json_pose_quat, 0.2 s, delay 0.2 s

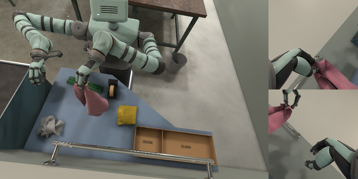R 583 -247 339, 74 18 -65, 64 13 76, 29, tips 12 19 104, 18 61 105, 3 61 105. L 603 -29 416, 55 -15 -82, -79 23 -57, 0, tips 13 -34 103, 17 -47 104, 4 -48 104. Base. Camera 809 156 875, -44 5 -90, -12 99 11
{"right": {"position": [0.583, -0.247, 0.339], "rotation": [0.253, 0.571, 0.707, 0.332], "gripper": 0.029, "thumb": [0.012, 0.019, 0.104], "index": [0.018, 0.061, 0.105], "middle": [0.003, 0.061, 0.105]}, "left": {"position": [0.603, -0.029, 0.416], "rotation": [0.181, -0.574, 0.763, -0.237], "gripper": 0.000, "thumb": [0.013, -0.034, 0.103], "index": [0.017, -0.047, 0.104], "middle": [0.004, -0.048, 0.104]}, "base": [0.000, 0.000, 0.000]}

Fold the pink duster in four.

{"right": {"position": [0.573, -0.238, 0.318], "rotation": [0.147, 0.580, 0.713, 0.365], "thumb": [0.013, 0.018, 0.104], "middle": [0.003, 0.060, 0.105]}, "left": {"position": [0.603, -0.019, 0.417], "rotation": [0.161, -0.509, 0.806, -0.254], "gripper": 0.001, "thumb": [0.014, -0.042, 0.100], "index": [0.018, -0.042, 0.102], "middle": [0.004, -0.046, 0.103]}}
